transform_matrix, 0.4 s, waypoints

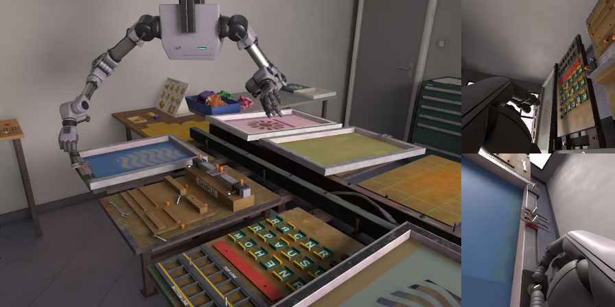R 332 -534 35, 0 0 -100, 96 28 0, 4, tips 15 32 108, 22 58 110, 5 44 74, -11 40 66, -27 37 59. L 427 413 282, 42 53 -74, -90 36 -26, 96, tips 15 12 123, 26 -105 124, 5 -106 125, -16 -106 122, -40 -102 103. Base. Camera 1859 370 668, -93 -9 -36, -10 100 0
right matrix: -0.276 0.961 -0.002 0.332 0.961 0.276 0.002 -0.534 0.002 -0.001 -1.000 0.035; gripper: 0.004; thumb: 0.015 0.032 0.108; index: 0.022 0.058 0.110; middle: 0.005 0.044 0.074; ring: -0.011 0.040 0.066; little: -0.027 0.037 0.059
left matrix: -0.131 -0.897 0.423 0.427 -0.769 0.361 0.528 0.413 -0.626 -0.256 -0.737 0.282; gripper: 0.096; thumb: 0.015 0.012 0.123; index: 0.026 -0.105 0.124; middle: 0.005 -0.106 0.125; ring: -0.016 -0.106 0.122; little: -0.040 -0.102 0.103
base: 0.000 0.000 0.000

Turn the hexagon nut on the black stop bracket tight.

right matrix: -0.342 0.940 -0.002 0.331 0.940 0.342 0.002 -0.535 0.002 -0.001 -1.000 0.035; gripper: 0.000; thumb: 0.015 0.035 0.107; index: 0.022 0.053 0.109; middle: 0.005 0.044 0.075; ring: -0.012 0.040 0.066; little: -0.027 0.038 0.059
